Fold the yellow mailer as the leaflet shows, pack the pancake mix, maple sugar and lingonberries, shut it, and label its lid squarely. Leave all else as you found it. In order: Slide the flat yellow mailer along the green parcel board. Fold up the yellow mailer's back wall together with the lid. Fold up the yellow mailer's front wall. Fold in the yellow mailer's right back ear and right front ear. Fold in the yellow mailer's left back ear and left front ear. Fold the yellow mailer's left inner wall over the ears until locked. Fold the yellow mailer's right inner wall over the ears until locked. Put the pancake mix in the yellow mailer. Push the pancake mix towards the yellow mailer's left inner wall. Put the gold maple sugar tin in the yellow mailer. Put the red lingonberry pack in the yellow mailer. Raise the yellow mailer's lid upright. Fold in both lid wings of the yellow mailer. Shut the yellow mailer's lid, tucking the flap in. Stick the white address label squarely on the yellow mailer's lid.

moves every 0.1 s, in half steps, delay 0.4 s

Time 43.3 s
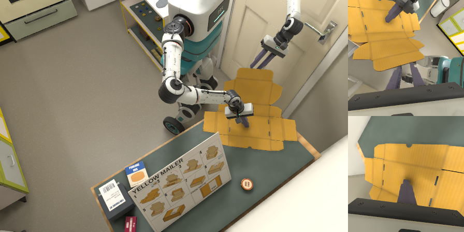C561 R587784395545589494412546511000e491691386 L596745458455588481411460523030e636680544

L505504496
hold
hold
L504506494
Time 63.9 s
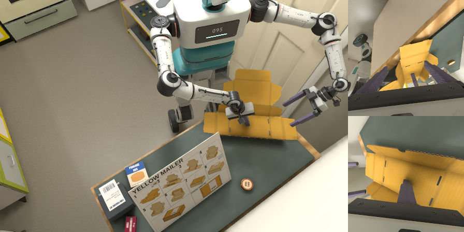C561 R588784397546589499411546502000e487697399 L635774403435575486496479402128e668697481

L492496432
L493502435
L496512456513500500500
L500522480529500498500
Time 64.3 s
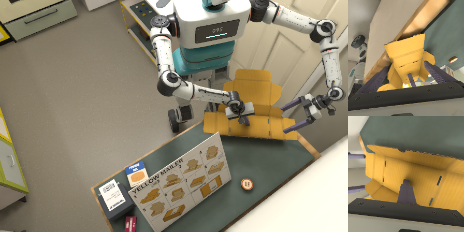C561 R588784397546589499411546502000e487697399 L628775394434575489490477403128e663698471

L500524500533498495500
L502520514527498495491
L504514529516500499500
L504510535506500501470
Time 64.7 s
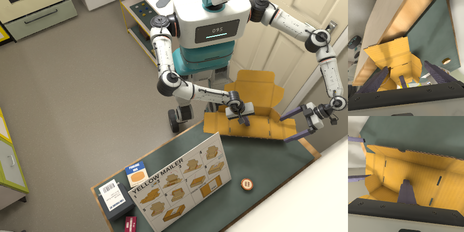C561 R588784397546589499411546502000e487697399 L627775382434575492490480402128e654701457

L501506531
L498504523500500500481
L491504514
L484504506500500500488
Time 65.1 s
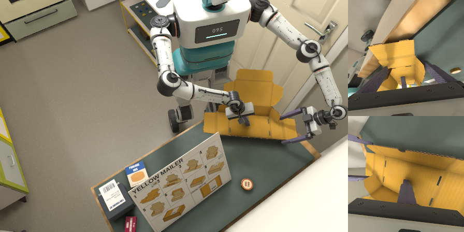C561 R588784397546589499411546502000e487697399 L626778385436577506490500400121e645705448

L475504502
L471502500502500501503
L467502500
L464504501500500500519
